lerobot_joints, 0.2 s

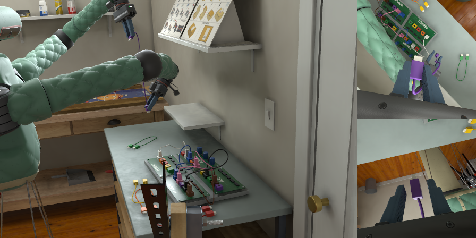R joints 100 -11 -109 60 -39 100 65, 689 313 260, -62 -14 -77, 8 -99 12, 36. L joints 117 61 -79 113 -61 96 -93, 623 272 615, 14 -30 -94, -41 85 -33, 19. Torso joints 775. Base. Camera 262 -1561 745, 28 92 -28, 95 -31 -5
{"right_j1.pos": 100.4, "right_j2.pos": -11.2, "right_j3.pos": -109.0, "right_j4.pos": 60.5, "right_j5.pos": -38.9, "right_j6.pos": 100.4, "right_j7.pos": 64.6, "right_grip.pos": 33, "left_j1.pos": 117.4, "left_j2.pos": 60.5, "left_j3.pos": -78.9, "left_j4.pos": 113.1, "left_j5.pos": -60.6, "left_j6.pos": 96.3, "left_j7.pos": -93.4, "left_grip.pos": 17, "t1.pos": 775.2, "forward.pos": 0.0, "left.pos": 0.0, "turn_left.pos": 0.0}

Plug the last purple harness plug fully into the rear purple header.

{"right_j1.pos": 100.5, "right_j2.pos": -11.0, "right_j3.pos": -108.9, "right_j4.pos": 60.8, "right_j5.pos": -38.8, "right_j6.pos": 100.3, "right_j7.pos": 64.7, "right_grip.pos": 33, "left_j1.pos": 117.4, "left_j2.pos": 60.5, "left_j3.pos": -78.9, "left_j4.pos": 113.2, "left_j5.pos": -60.6, "left_j6.pos": 96.3, "left_j7.pos": -93.4, "left_grip.pos": 0, "t1.pos": 775.3, "forward.pos": 0.0, "left.pos": -0.1, "turn_left.pos": 0.0}
